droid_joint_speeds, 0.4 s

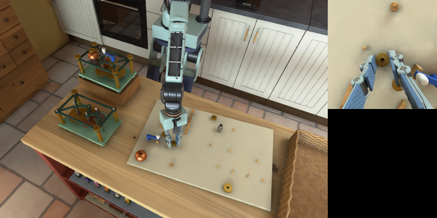R joints -25 62 -4 65 9 47 -28, 638 275 859, 9 9 -99, 72 -69 0, 27. Torso joints 403. Base. Camera 1120 446 1703, -58 -26 -77, -43 90 1

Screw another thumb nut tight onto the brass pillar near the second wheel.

[0.00, 0.00, 0.00, 0.00, 0.00, 0.00, 0.00, 1.00, 0.000, 0.000, 0.000, 0.000]
